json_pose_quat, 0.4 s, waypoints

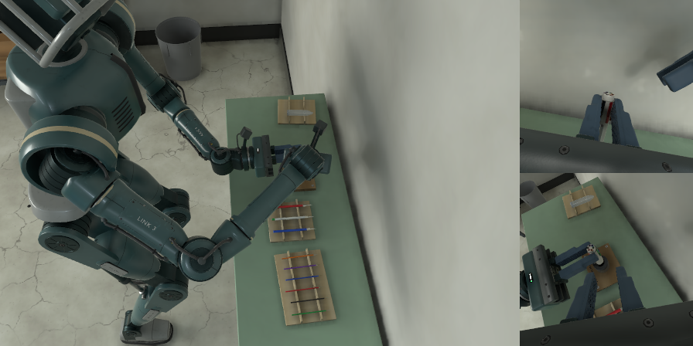R 553 -59 162, 16 64 -75, 97 -25 -1, 27. L 540 14 109, 100 0 9, 0 -100 0, 15. Base. Camera 374 -865 1154, 4 61 -79, 100 -8 0
{"right": {"position": [0.553, -0.059, 0.162], "rotation": [0.221, -0.741, -0.571, -0.276], "gripper": 0.027}, "left": {"position": [0.540, 0.014, 0.109], "rotation": [0.003, -0.674, 0.000, -0.738], "gripper": 0.015}, "base": [0.000, 0.000, 0.000]}

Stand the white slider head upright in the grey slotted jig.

{"left": {"position": [0.540, 0.013, 0.107], "rotation": [0.003, -0.675, 0.000, -0.738], "gripper": 0.000}}
